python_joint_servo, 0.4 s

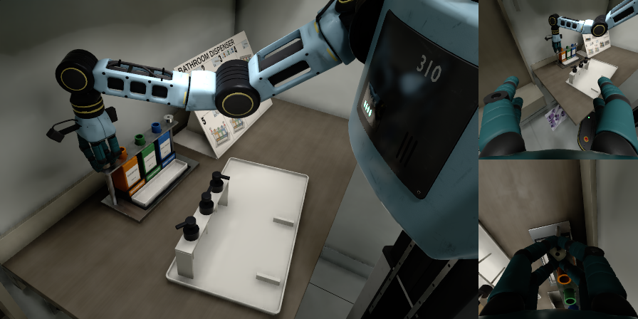R joints 45 12 -10 58 16 -102 47, 584 -282 1013, -1 0 -100, 71 -70 0, 0, tips 19 -6 131, 19 5 131, -19 4 131, -19 -3 130. L joints -28 33 51 130 -63 91 -150, 326 284 1238, 37 -85 -37, -92 -37 -8, 112, tips 19 66 131, 19 -66 131, -19 -66 131, -19 66 131. Torso joints 881. Base. Camera 337 321 1506, -9 -77 -63, -100 7 5
right.servo_j([0.788, 0.208, -0.182, 1.010, 0.282, -1.777, 0.817])
right.gripper.move(0.000)
right.move_thumb(0.019, -0.006, 0.131)
right.move_index(0.019, 0.005, 0.131)
right.move_middle(-0.019, 0.004, 0.131)
right.move_ring(-0.019, -0.003, 0.130)
left.servo_j([-0.484, 0.575, 0.890, 2.276, -1.100, 1.583, -2.609])
left.gripper.move(0.112)
left.move_thumb(0.019, 0.066, 0.131)
left.move_index(0.019, -0.066, 0.131)
left.move_middle(-0.019, -0.066, 0.131)
left.move_ring(-0.019, 0.066, 0.131)
torso.move(0.881)
base.move(0.000, 0.000, 0.000)

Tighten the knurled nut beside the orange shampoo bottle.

right.servo_j([0.781, 0.141, -0.070, 1.003, 0.154, -1.784, 1.517])
right.move_thumb(0.018, -0.004, 0.128)
right.move_index(0.019, 0.002, 0.128)
right.move_middle(-0.019, 0.001, 0.128)
right.move_ring(-0.019, -0.001, 0.128)
left.servo_j([-0.483, 0.576, 0.886, 2.273, -1.101, 1.582, -2.611])
